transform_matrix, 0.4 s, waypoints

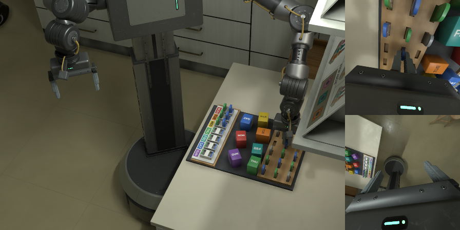R 542 -327 521, 0 0 -100, 0 -100 0, 110. L 538 391 49, 0 0 -100, -59 -81 0, 9. Base. Camera 1781 -226 1606, -69 10 -71, 22 97 -7
right matrix: 1.000 0.000 -0.001 0.542 0.000 -1.000 0.000 -0.327 -0.001 0.000 -1.000 0.521; gripper: 0.110
left matrix: 0.810 -0.586 -0.002 0.538 -0.586 -0.810 -0.001 0.391 -0.001 0.002 -1.000 0.049; gripper: 0.009
base: 0.000 0.000 0.000

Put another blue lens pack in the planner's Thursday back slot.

right matrix: 1.000 0.000 0.000 0.542 0.000 -1.000 0.000 -0.327 0.000 0.000 -1.000 0.521
left matrix: 0.811 -0.586 -0.003 0.538 -0.586 -0.811 -0.001 0.391 -0.002 0.002 -1.000 0.058; gripper: 0.000
